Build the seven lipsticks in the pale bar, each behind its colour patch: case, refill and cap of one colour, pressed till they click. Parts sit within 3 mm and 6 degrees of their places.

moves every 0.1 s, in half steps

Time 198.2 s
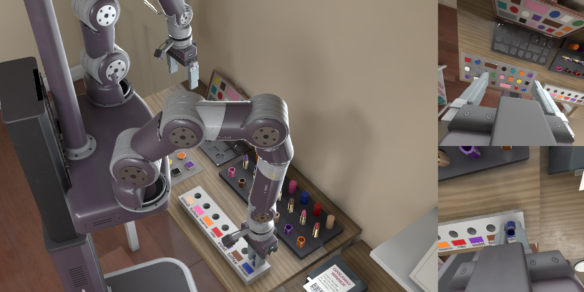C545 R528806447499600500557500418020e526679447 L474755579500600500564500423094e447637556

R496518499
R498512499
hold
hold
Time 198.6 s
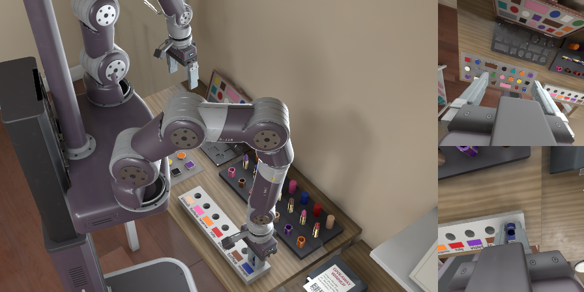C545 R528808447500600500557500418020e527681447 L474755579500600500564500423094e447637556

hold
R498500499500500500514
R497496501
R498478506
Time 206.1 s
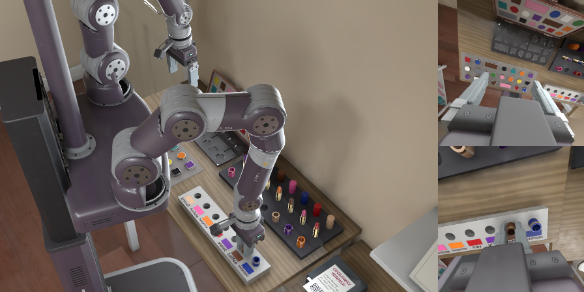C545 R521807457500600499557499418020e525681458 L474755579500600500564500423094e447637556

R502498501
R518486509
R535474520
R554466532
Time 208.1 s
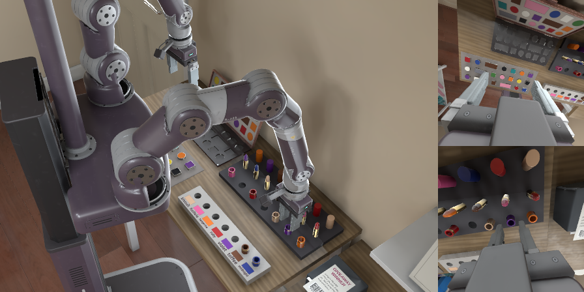C545 R552801475500600500558500419034e526680468 L474755579500600500564500423094e447637556

R498542499
R498530499
R498516499
hold
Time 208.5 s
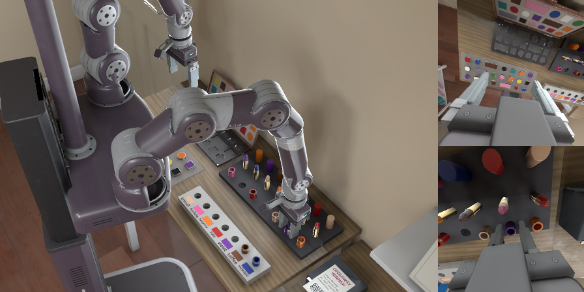C545 R552808475500600500558500419034e528686468 L474755579500600500564500423094e447637556

hold
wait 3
R499498502
hold
hold
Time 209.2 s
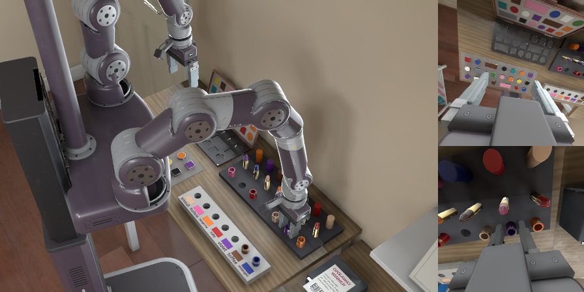C545 R552808475500600500558500419034e528686469 L474755579500600500564500423094e447637556

hold
R498498499500500500481
hold
hold
hold
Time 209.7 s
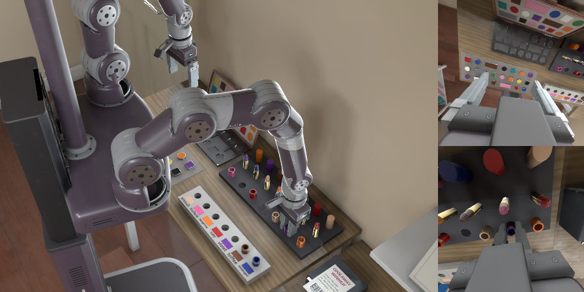C545 R552808475500600500558500419020e528686469 L474755579500600500564500423094e447637556

R498490499500500500492
R498474499
R486462497
R465456491
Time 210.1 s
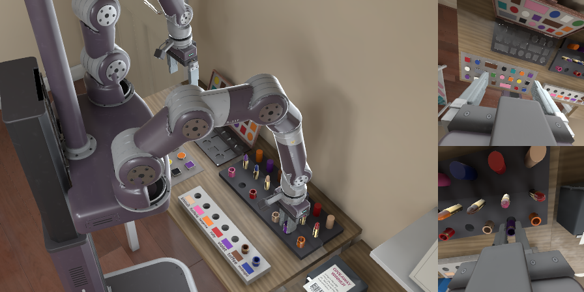C545 R551803475500600500558500419020e527682468 L474755579500600500564500423094e447637556

R437462486
R413474481
R399486478500502500500
R393492478
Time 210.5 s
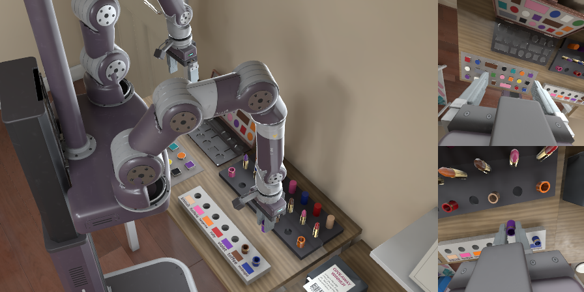C545 R532798471501600500558500418020e521673467 L474755579500600500564500423094e447637556

R398498480
R413506481e495502507 Le498500499
R435512485
R459520490
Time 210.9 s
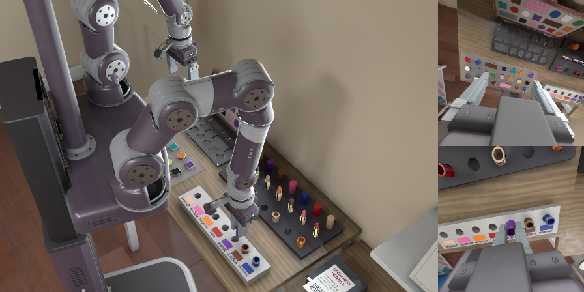C545 R516800468500600500558500418020e519673468 L474755579500600500564500423094e447637556

R479518494
R493508497
R496500499
hold
hold
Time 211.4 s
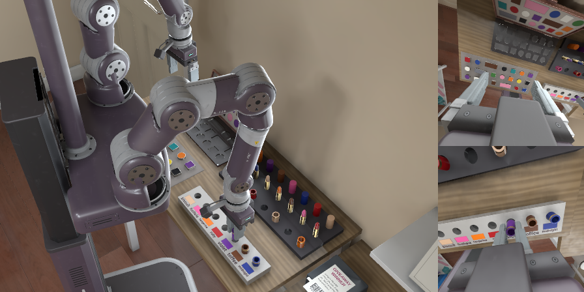C545 R514802467500600500558500418020e520676469 L474755579500600500564500423094e447637556

R496504499
R496510499
R496514499
R498516499
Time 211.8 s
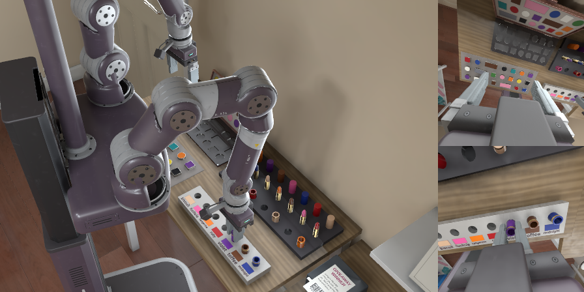C545 R514804467500600500558500418020e520678469 L474755579500600500564500423094e447637556

R498520499
R498520499
R498512499
hold
hold
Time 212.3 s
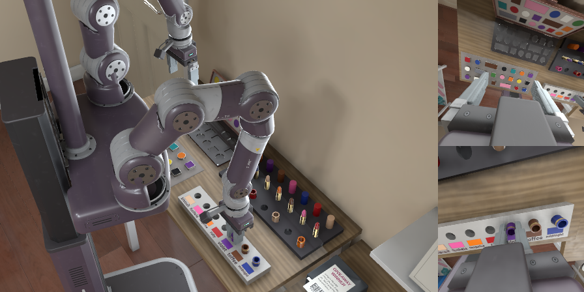C545 R514808467500600500558500418020e522681470 L474755579500600500564500423094e447637556

R498500499500500500514
R498496499
R499476504
R502456511
R513452539
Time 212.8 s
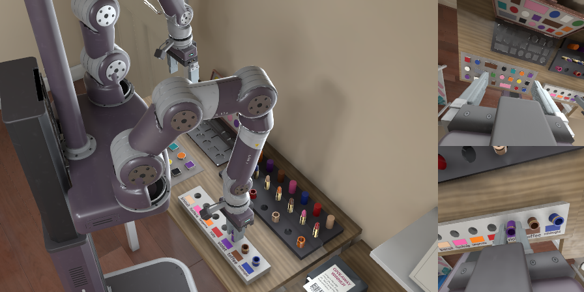C545 R515803468500600500558500418033e520677470 L474755579500600500564500423094e447637556

R523460569
R530468589
R531474596
R533478597500498500500
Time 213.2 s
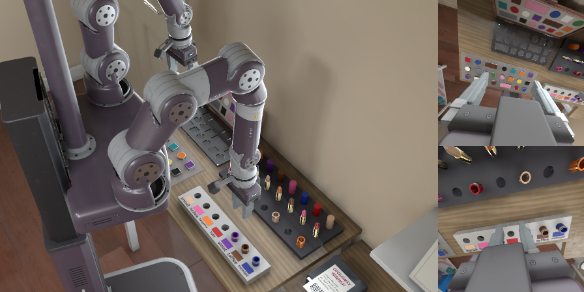C545 R520796486500600500558500418034e513670481 L474755579500600500564500423094e447637556

R532482594
R529486586
R523492573
R518498552
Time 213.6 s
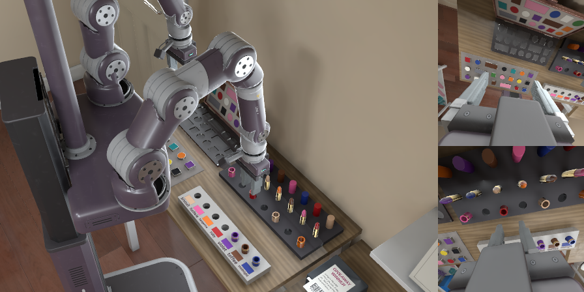C545 R526793504500600499558499419034e509670490 L474755579500600500564500423094e447637556

R510504534
R504504517
hold
hold
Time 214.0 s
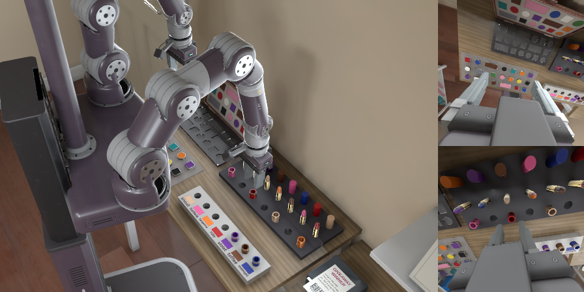C545 R528794509500600500558500419034e509672493 L474755579500600500564500423094e447637556

hold
hold
hold
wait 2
R500520496
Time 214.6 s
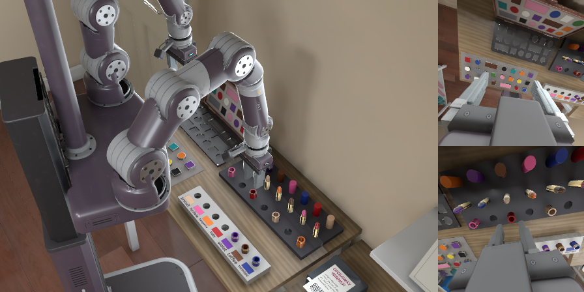C545 R528794509500600500558500419034e509672493 L474755579500600500564500423094e447637556

R498542495
R498552495
R499552497
R499544497
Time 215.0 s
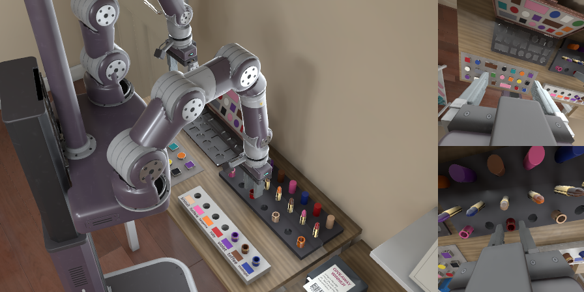C545 R528805508500600500558500419034e512681495 L474755579500600500564500423094e447637556

R497532497
R499516497
hold
R498498499
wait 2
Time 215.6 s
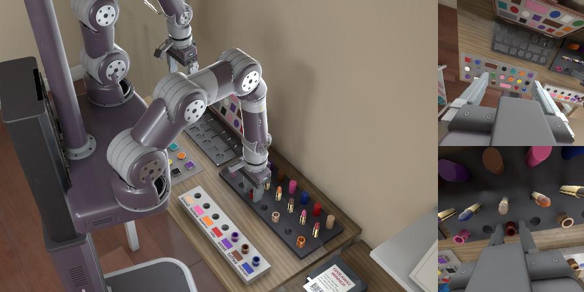C545 R528809508500600500558500419034e513685496 L474755579500600500564500423094e447637556

hold
R499498497500500500481
hold
hold
hold
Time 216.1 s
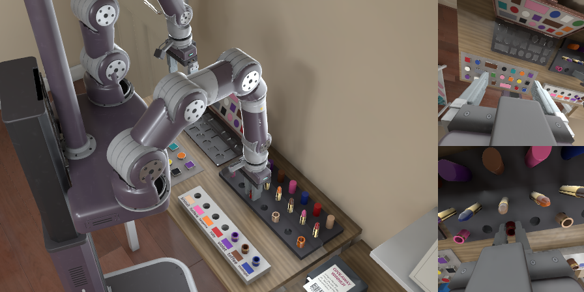C545 R528809508500600500558500419020e513685496 L474755579500600500564500423094e447637556

R498490499500500500492
R498474499
R494462489
R481458471
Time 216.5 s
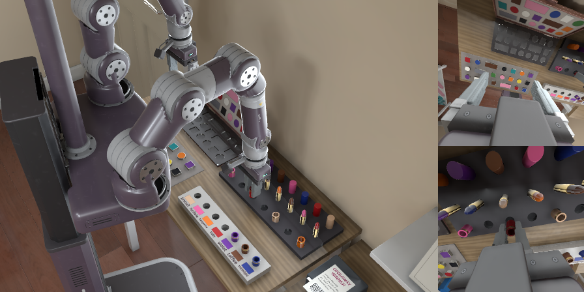C545 R527803507500600500558500419020e512680494 L474755579500600500564500423094e447637556

R466462450
R453474428
R443486414499502502500
R440494410
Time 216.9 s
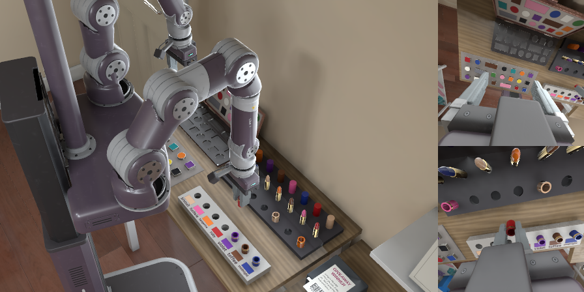C545 R517799491500600500558500418020e511673488 L474755579500600500564500423094e447637556

R444498418
R452504430
R463512447
R474520466
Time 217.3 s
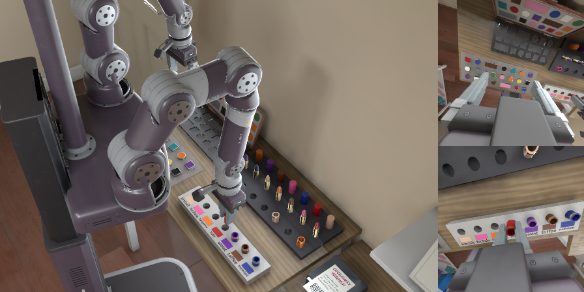C545 R508800478500600500558500418020e512673481 L474755579500600500564500423094e447637556

R486518482
R496510494500502500500
R499502497
hold
hold
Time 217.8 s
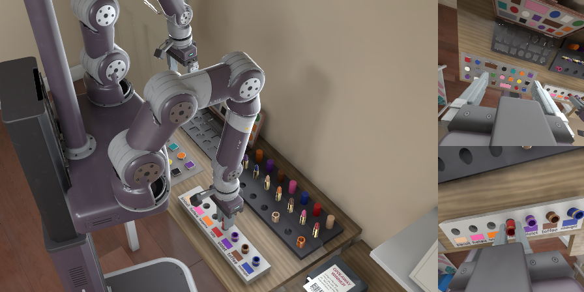C545 R507803477500600500557500418020e514676480 L474755579500600500564500423094e447637556

R497502501
R497506501
R496512499
R498518499
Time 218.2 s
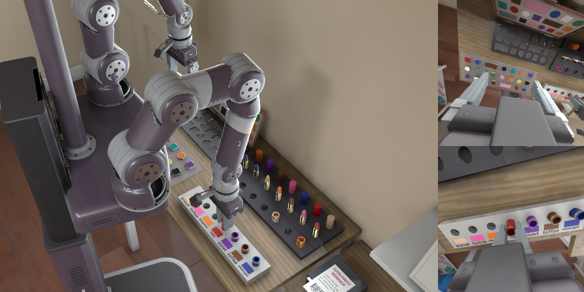C545 R507804477499600500557500418020e514678481 L474755579500600500564500423094e447637556

R498520499
R498518499
R499510497
R499504497
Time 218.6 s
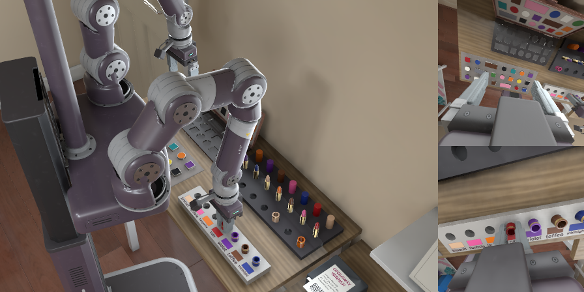C545 R507808477500600500557500418020e515682481 L474755579500600500564500423094e447637556

hold
hold
R498500499500500500514
R501496498
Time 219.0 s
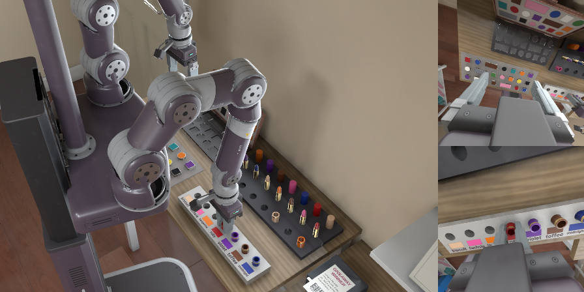C545 R507808477500600500557500418025e515682482 L474755579500600500564500423094e447637556

R503476497
R512458496
R540456490
R569464482
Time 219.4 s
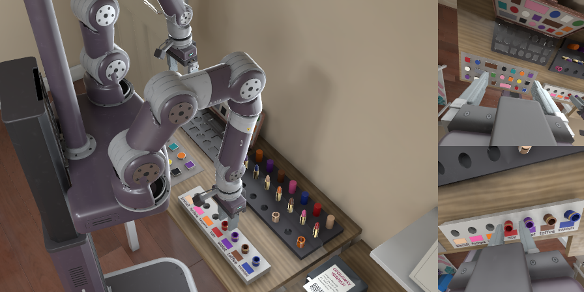C545 R511801476500600500557500418034e515675478 L474755579500600500564500423094e447637556

R590472477500498500500
R597478476
R599480476
R599482476
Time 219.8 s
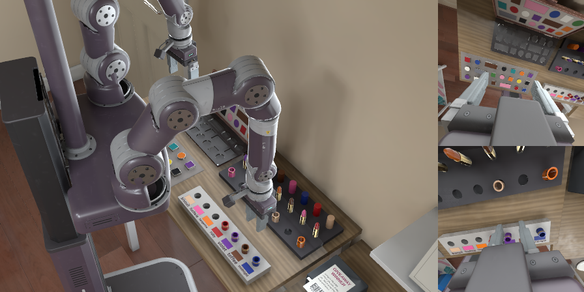C545 R531796471500600500558500418034e519671468 L474755579500600500564500423094e447637556

R602484475
R597486476501498498500
R588490478
R574494481
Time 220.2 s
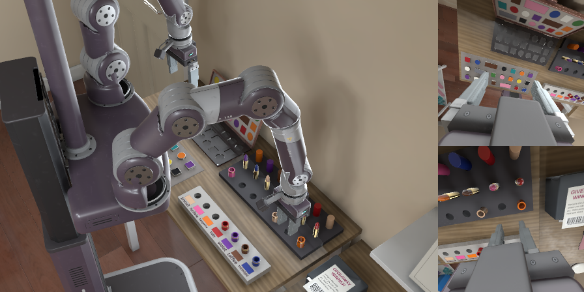C545 R552793466500600500559501419034e524673461 L474755579500600500564500423094e447637556

R553500486
R533504492
R517504496
R505500498
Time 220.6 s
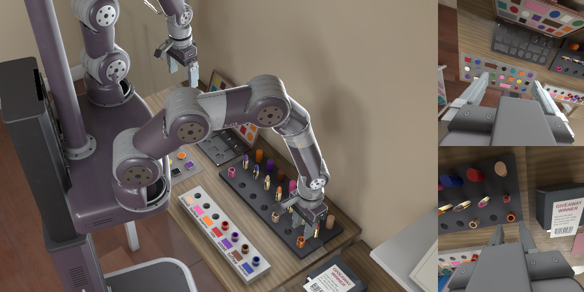C545 R560794464500600500559500419034e527676459 L474755579500600500564500423094e446637556

hold
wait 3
R497498501
hold
R497498501
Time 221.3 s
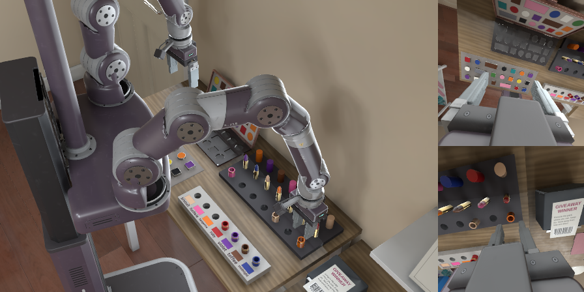C545 R560794464500600500559500419034e527676459 L474755579500600500564500423094e447637556

hold
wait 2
R498520499
R497542501
R497552501
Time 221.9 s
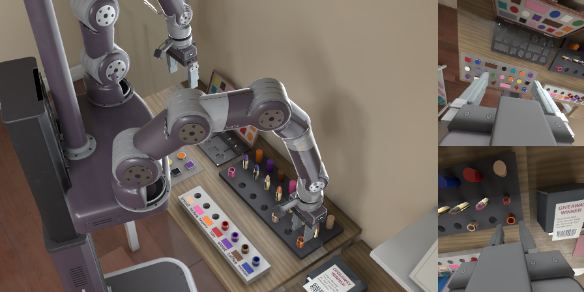C545 R560798464500600500559500419034e528680460 L474755579500600500564500423094e447637556

R498550499
R498542499
R498532499
R498516499
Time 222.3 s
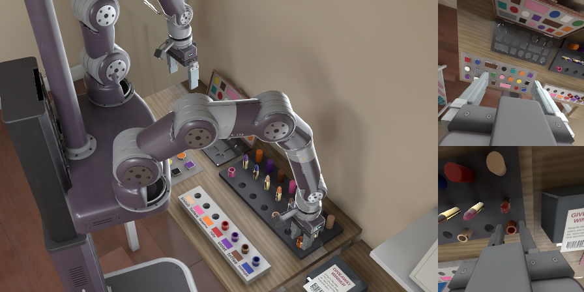C545 R560808465500600500559500419034e531688460 L474755579500600500564500423094e446637556

R498504499
hold
hold
R498498499500500500481
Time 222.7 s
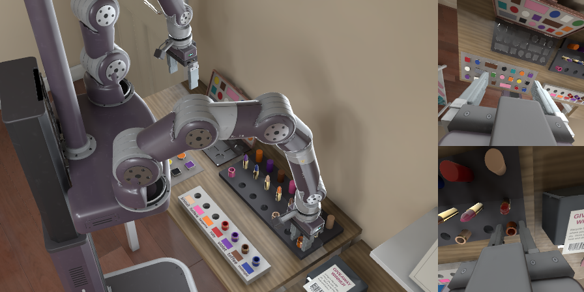C545 R560808464500600500559500419034e531688460 L474755579500600500564500423094e446637556

hold
hold
hold
R500496500
R500482500500500500492
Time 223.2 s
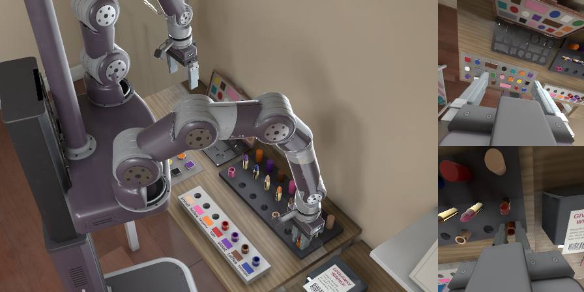C545 R560808464500600500559500419020e531688460 L474755579500600500564500423094e447637556

R496466500
R475460510
R448464518
R423472528
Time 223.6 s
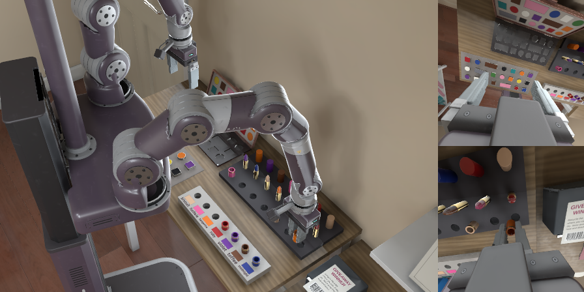C545 R555801466501600500559500419020e528680462 L474755579500600500564500423094e446637556

R405484534
R397494537
R396498537499502502500
R394500536
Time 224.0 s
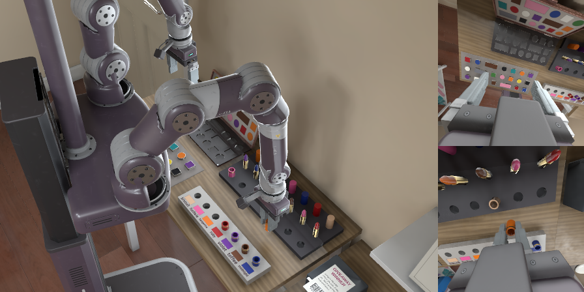C545 R535800474501600500558499419020e521674470 L474755579500600500564500423094e447637556

R394502536
R393504538
R398504536
R410504532
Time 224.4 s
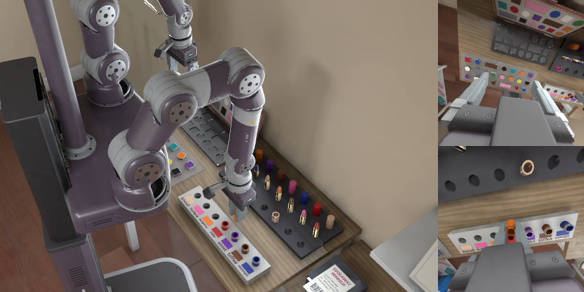C545 R514800482500600499558499418020e512674482 L474755579500600500564500423094e447637556

R423506526
R443508519
R461508511
R479506505
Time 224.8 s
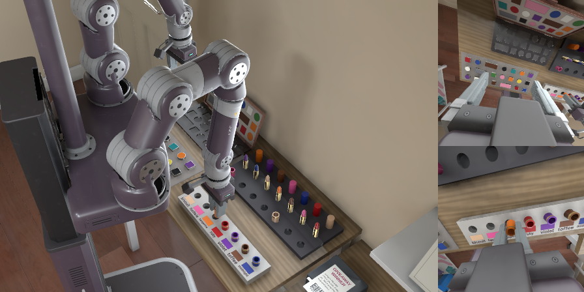C545 R501802487500600500558500418020e506676491 L474755579500600500564500423094e447637556

hold
hold
hold
hold
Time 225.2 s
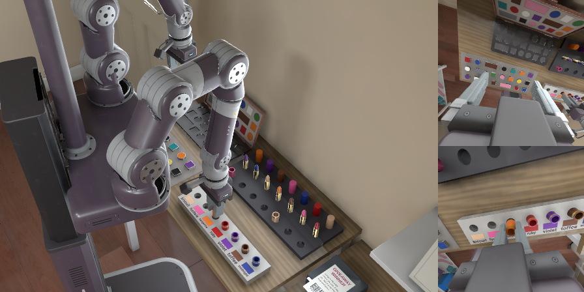C545 R500802487500600500558500418020e505676491 L474755579500600500564500423094e447637556

R498502499
R497506501
R498514499
R498518499
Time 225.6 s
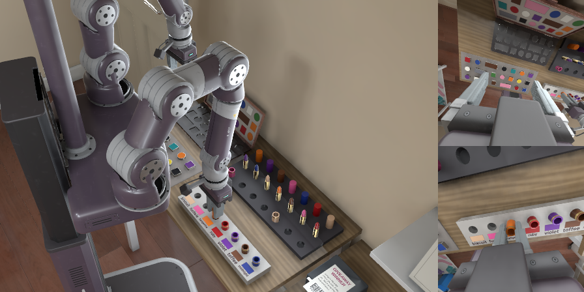C545 R500805487499600500558500418020e506678492 L474755579500600500564500423094e447637556

R499520497
R499518497
R499512497501502498500
R498504499
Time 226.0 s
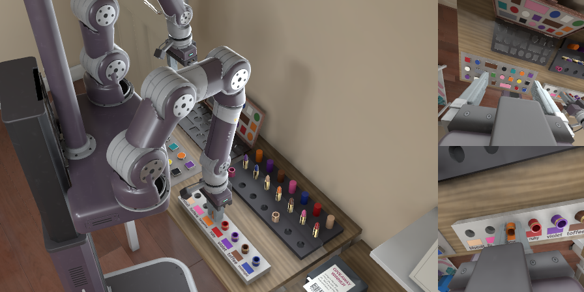C545 R500808487500600500557500418020e507682493 L474755579500600500564500423094e447637556

hold
hold
R498500499500500500514
R500496500
